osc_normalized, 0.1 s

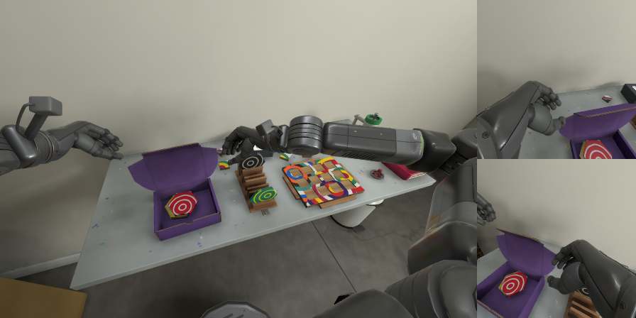R 457 -149 195, 15 59 -80, 98 5 21, 23, tips 15 28 124, 21 66 126, 4 66 125, -12 66 122, -28 69 110. L 520 129 249, 18 -53 -83, -98 -12 -14, 23, tips 15 -28 124, 21 -66 125, 4 -66 125, -12 -66 121, -27 -68 110. Base. Camera 91 -31 545, 67 -27 -69, -36 -93 2

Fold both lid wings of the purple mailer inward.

[0.063, 0.016, 0.008, 0.033, 0.057, -0.103, 0.51, 0.000, 0.000, 0.000, 0.000, 0.000, 0.000, 0.000, 0.000, 0.000, 0.000, 0.000, 0.000, 0.000, 0.000, 0.000, 0.010, 0.013, -0.097, -0.062, 0.049, 0.014, 0.52, 0.000, 0.000, 0.000, 0.000, 0.000, 0.000, 0.000, 0.000, 0.000, 0.000, 0.000, 0.000, 0.000, 0.000, 0.000, 0.000, 0.000, 0.000]
